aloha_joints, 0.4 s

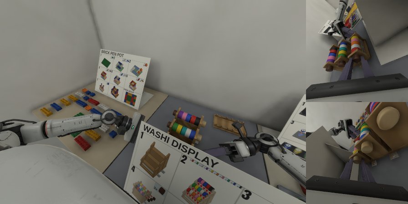R joints 57 29 -72 67 -44 84 -36, 405 -17 61, -51 80 -32, 53 0 -85, 31. L joints -4 67 -20 122 -75 33 -103, 406 152 61, 39 -80 -46, -76 1 -65, 31. Torso joints 384. Base. Camera 144 43 513, 67 39 -63, 51 -86 0
[-0.076, 1.164, -0.348, 2.123, -1.308, 0.578, -1.804, 0.24, 0.995, 0.513, -1.265, 1.161, -0.775, 1.468, -0.632, 0.24, 0.384, 0.000, 0.000, 0.000]

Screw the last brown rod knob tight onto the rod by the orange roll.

[-0.083, 1.169, -0.344, 2.128, -1.311, 0.571, -1.808, 0.37, 0.996, 0.514, -1.266, 1.162, -0.776, 1.465, -0.626, 0.36, 0.384, 0.000, 0.000, 0.000]
